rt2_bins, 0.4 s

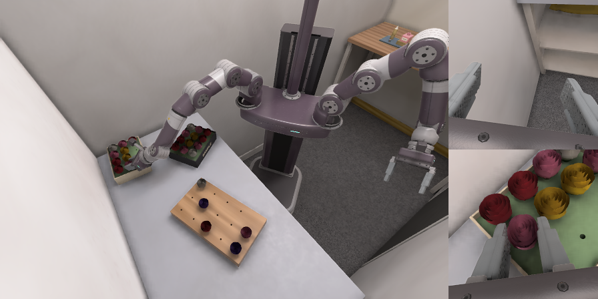R 548 -594 77, 18 -80 -57, -98 -22 0, 34. L 304 483 176, 75 -8 -65, -40 -85 -35, 94. Base. Camera 929 93 904, -57 -29 -77, -39 92 -5

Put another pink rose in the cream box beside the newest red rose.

0 129 128 128 128 128 128 137 128 128 128 128 128 128 0 128 128 128
